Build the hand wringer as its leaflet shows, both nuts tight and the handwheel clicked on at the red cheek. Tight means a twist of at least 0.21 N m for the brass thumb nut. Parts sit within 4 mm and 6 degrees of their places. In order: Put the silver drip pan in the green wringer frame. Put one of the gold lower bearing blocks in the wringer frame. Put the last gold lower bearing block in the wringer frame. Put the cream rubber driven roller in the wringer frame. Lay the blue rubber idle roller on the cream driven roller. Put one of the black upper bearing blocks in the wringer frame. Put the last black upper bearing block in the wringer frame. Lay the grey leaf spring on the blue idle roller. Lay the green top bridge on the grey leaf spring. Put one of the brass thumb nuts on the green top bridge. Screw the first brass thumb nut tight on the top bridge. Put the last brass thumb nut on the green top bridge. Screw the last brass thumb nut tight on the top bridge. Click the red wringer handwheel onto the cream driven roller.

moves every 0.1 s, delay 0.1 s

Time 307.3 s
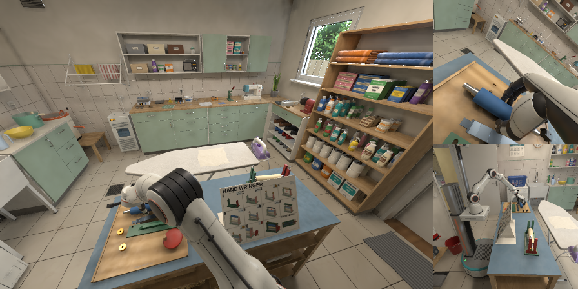C532 R393697385500600500476500597048t522532677i534600678m509601678r486557594l470556585e474571305

hold
Rt500506500i500496500m500495500
hold
Rt500506500i500495500m500495500
Rt500503499i500498500m500498499
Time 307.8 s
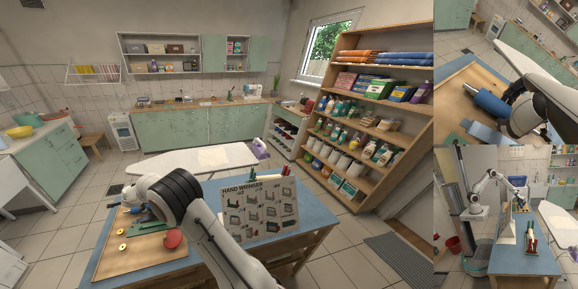C532 R393697385500600500476500597041t522536677i534598678m509599678r486557594l470556585e474571305

Rt501516496i499492498m500492497r500500497l501500498
Rt502529491i498486496m499486495r500500496l501500496
R502495499t503535489i498483495m499483494r500500496
R503485499r500500496l501501496
R507473501i498482495m499482494r500500496l501501496
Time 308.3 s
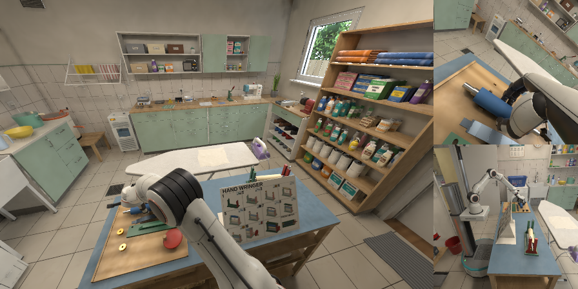C532 R393697384500600500476500597038t522538676i534597678m509598678r486557590l470556581e474571305

R514462504r500500496
R524458506r500501496l500501497
R535457508500501500500m500483494r499501496l500501497
R544458511
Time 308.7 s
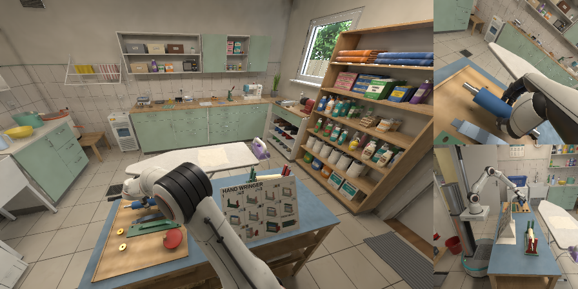C532 R399684386500600500476500597037t522538677i534597678m508597678r486557586l470557577e481563302

R549462512r499501496l500501497
R552466513499501499500
R555469513
R557471514500501500500i498483496r500502499l500501499
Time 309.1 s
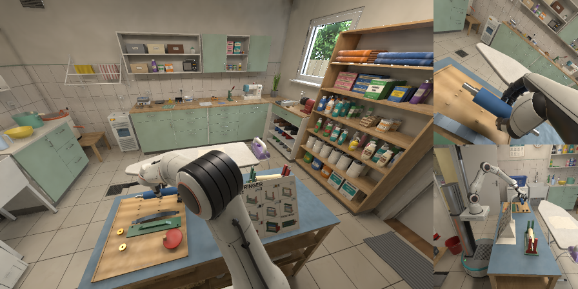C532 R419669391500600500478500598037t522538677i534597678m509597678r486558581l469559573e496552298

R557473514500501500500
R557476514
R558478515500502499500r500502499
R559479515
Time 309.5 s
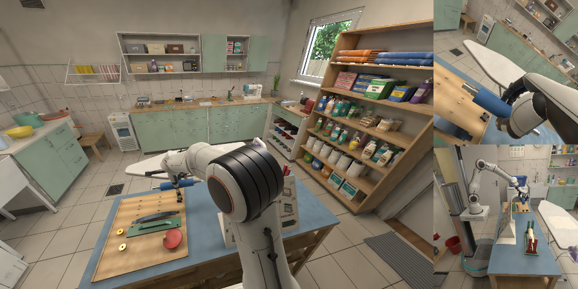C532 R443659397500600500479500598037t522538677i534597678m509597678r486560580l469560573e509546292

R560481515
R560482515
R560484515500501499500
R560485514
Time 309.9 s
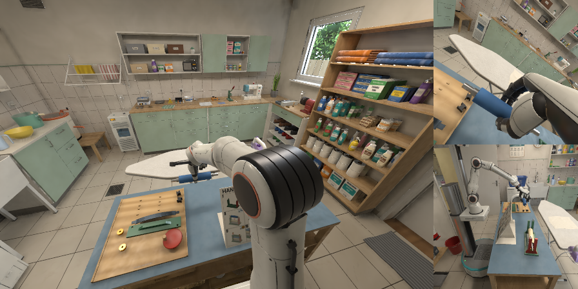C532 R468652404500600500480500598037t522538677i534596678m509597678r486561579l469560572e519543288

R560487514500501499500
R560487514500501499500
R561489515500501499500
R561490515500501499500
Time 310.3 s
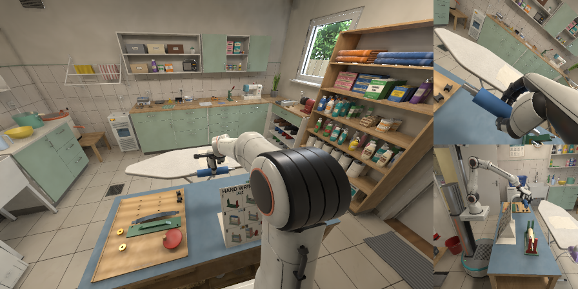C532 R490648410500600500481500598037t522538677i534596678m509597678r486561579l469560572e524542286

R561492514500501499500
R561493514
R562494514501501499500
R561495515
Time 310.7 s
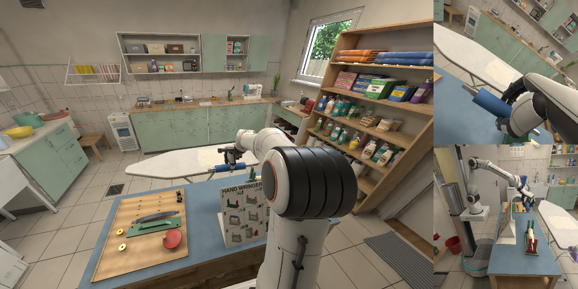C532 R520645418500600499482500598037t522538677i534596678m509597678r486561579l469560572e529543290

R560497514500502499500
R560499514
R560500514
R559502514501501500500
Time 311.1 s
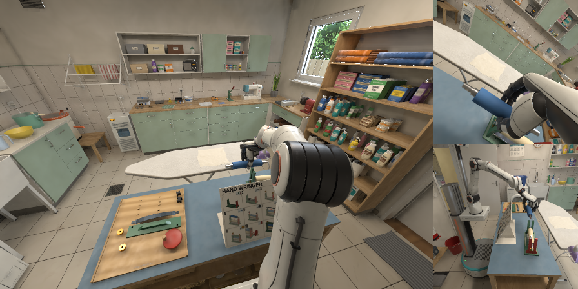C532 R546645424500600499484501599037t522538677i534596678m509597678r486561579l469560572e536546298

R558504513501502500500
R555507513
R548509511
R541512509501502499500
